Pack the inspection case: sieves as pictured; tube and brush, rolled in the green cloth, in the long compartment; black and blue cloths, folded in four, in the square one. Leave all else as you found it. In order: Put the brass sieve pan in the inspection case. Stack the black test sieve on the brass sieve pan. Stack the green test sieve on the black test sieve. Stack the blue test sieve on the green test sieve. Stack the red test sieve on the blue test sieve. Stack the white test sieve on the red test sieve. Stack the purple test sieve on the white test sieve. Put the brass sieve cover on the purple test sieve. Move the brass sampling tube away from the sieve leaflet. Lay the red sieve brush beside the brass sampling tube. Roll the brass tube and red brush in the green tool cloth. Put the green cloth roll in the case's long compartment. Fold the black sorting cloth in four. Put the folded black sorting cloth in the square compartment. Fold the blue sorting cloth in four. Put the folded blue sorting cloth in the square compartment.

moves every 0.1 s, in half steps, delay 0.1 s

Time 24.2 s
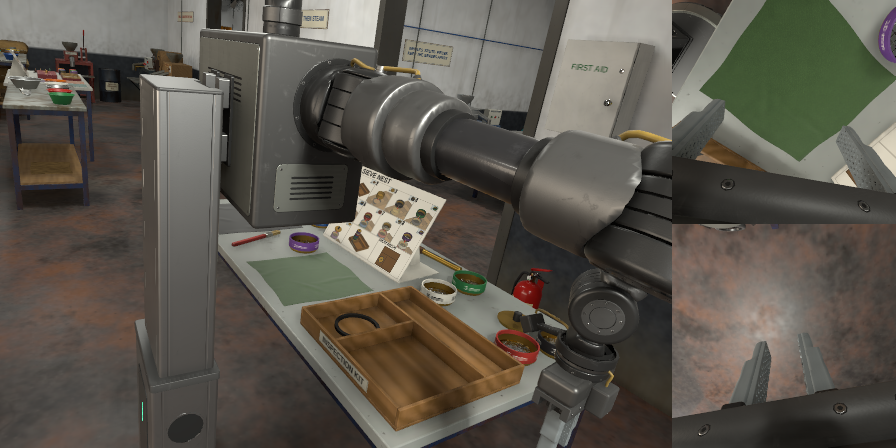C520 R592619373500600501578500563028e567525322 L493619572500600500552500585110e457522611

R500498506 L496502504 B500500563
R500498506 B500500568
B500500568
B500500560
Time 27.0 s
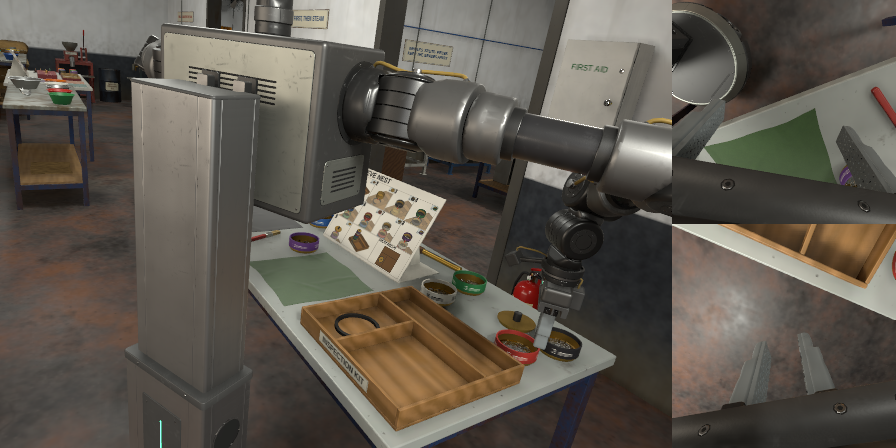C520 R614619439500600500540500592028e616525384 L434619570500600500506500600110e382522586

B500500518
B500500517
B500500516
B500500516
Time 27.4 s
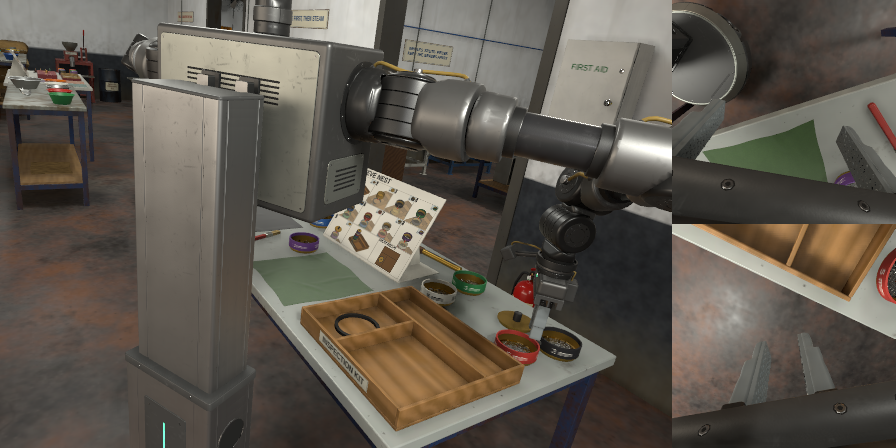C520 R614619446500600500535500594028e619525392 L428619568500600500501500600110e376522582

B500500515
B500500514
B500500513
B500500511
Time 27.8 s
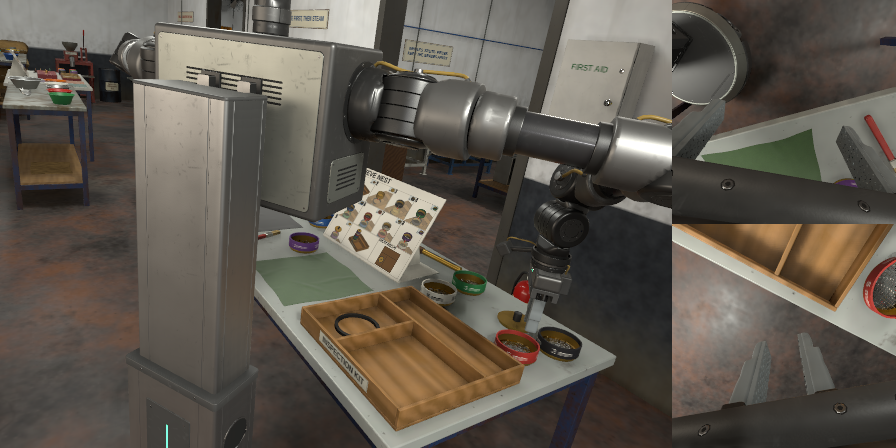C520 R614619452500600500531500595028e622525398 L423619566500600500497500600110e371522578

B500500510
B500500508
B500500507
B500500505
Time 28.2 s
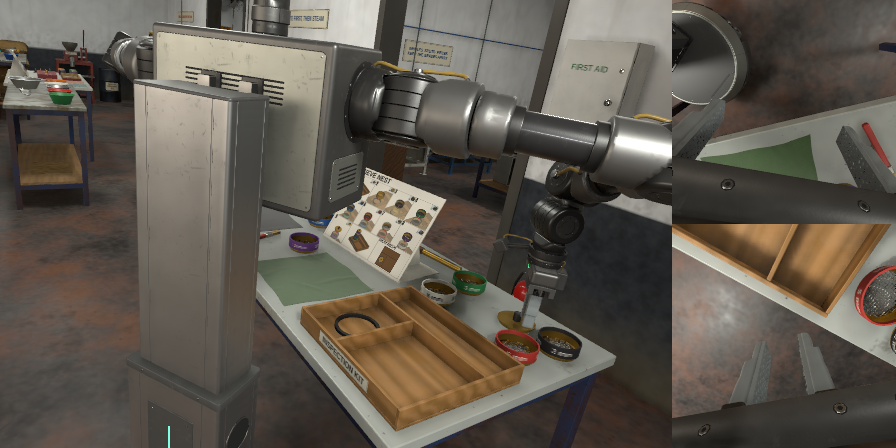C520 R614619456500600500529500596028e623525401 L421619565500600500495500600110e367522576

B500500504
hold
hold
hold
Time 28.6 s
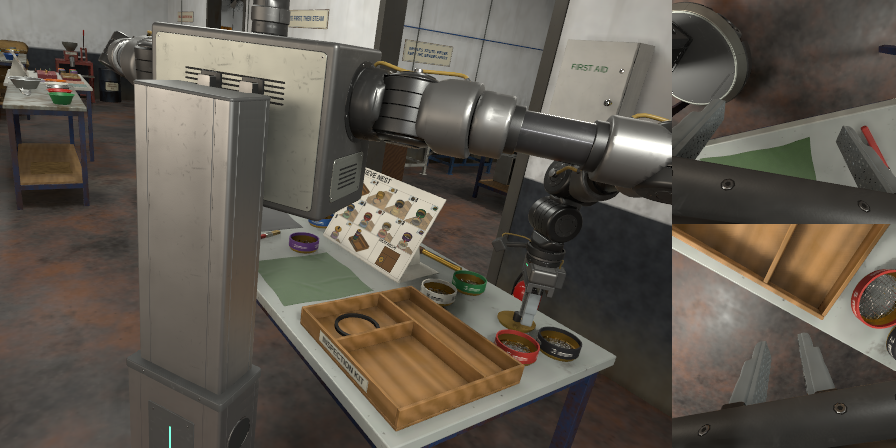C520 R614619457500600500528500596028e623525403 L420619565500600500494500600110e366522575

hold
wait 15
B492500500
B479500500
B464500500
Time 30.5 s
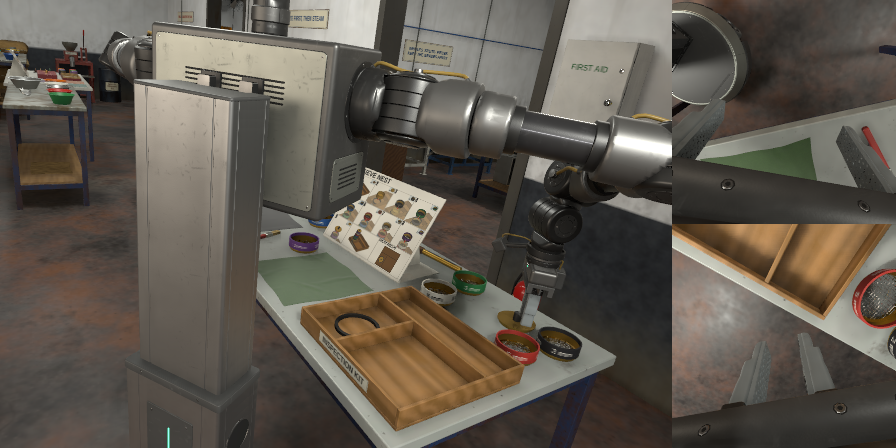C520 R613620455499600499528501596028e622525399 L419620563500600499494501600110e365522572

B452500501
B442500501
B438500501
B437500501
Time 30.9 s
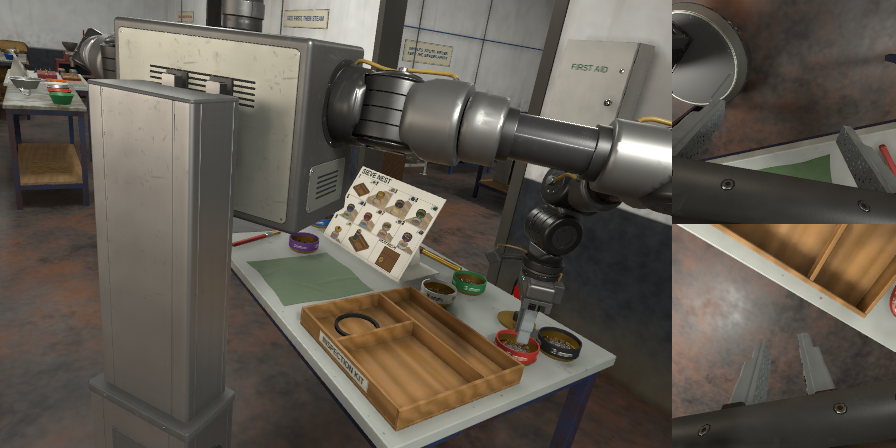C520 R603619434500600500528500596028e612525380 L408619542500600500494500600110e355522552

B441500501
B448500501
B460500500
B473500500
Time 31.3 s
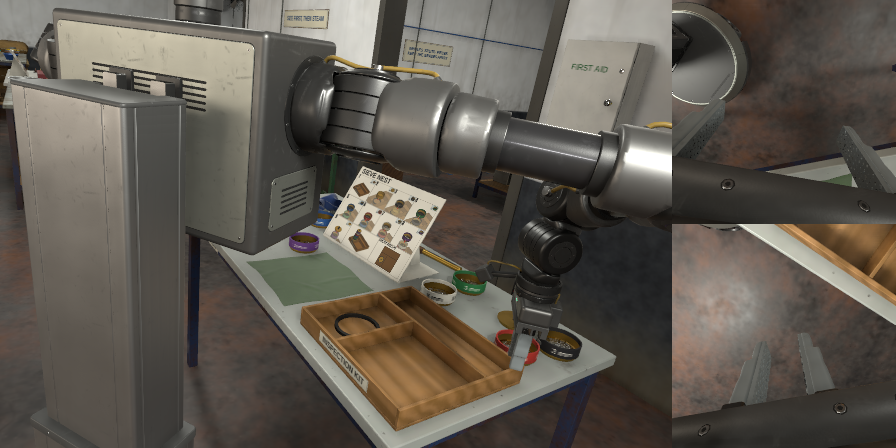C520 R594619416500600500528500596028e604525365 L399619524500600500494500600110e347522536

B489500501
B498500508
B501500521
B501500537
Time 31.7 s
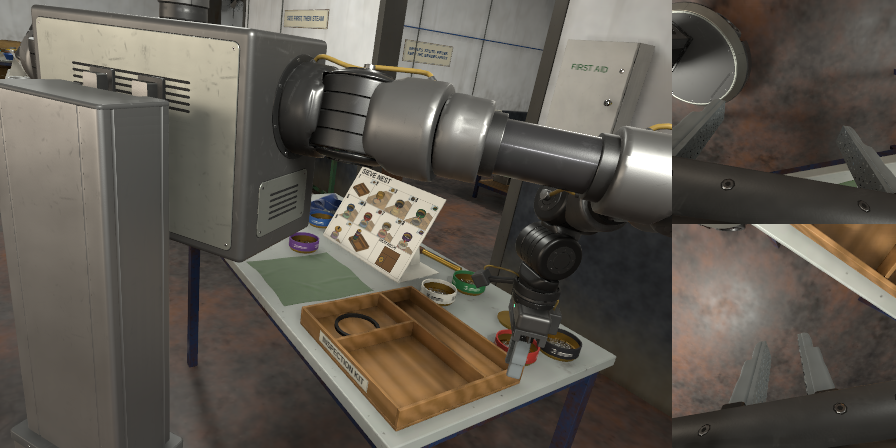C520 R592620416499600500526500597028e602525362 L395619519500600500491501600110e341522528

R497498500 L495500497 B500500551
R494496498 L492498494 B500500562
B500500570
B500500575
